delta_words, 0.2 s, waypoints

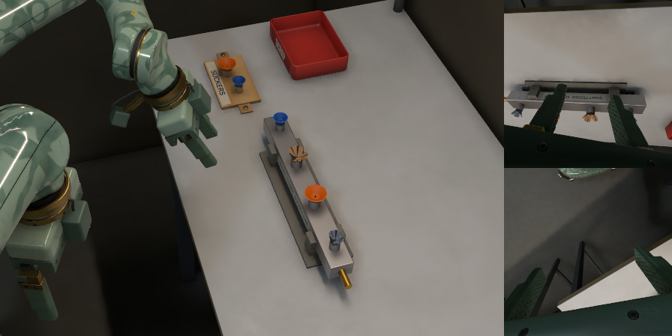R -217 733 489, 0 100 0, 11 0 99, 110. L -60 859 806, 43 90 1, -2 -1 100, 52. Base. Camera 992, 1 75 66, 100 -1 0

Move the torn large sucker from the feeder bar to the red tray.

R right 1 away 1 tipaway 0 L right 1 down 1 away 1 tipaway 0 B511504500
